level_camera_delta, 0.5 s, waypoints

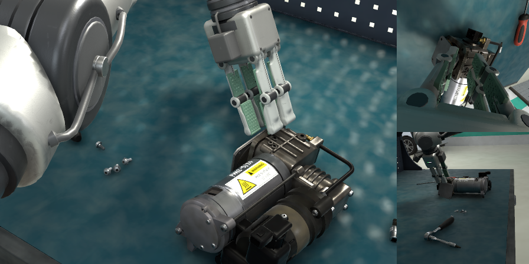R 107 477 667, 34 87 -37, 66 -50 -56, 27. Camera 576, 2 61 80, 100 -3 0

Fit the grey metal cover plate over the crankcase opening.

R505500495500501499511
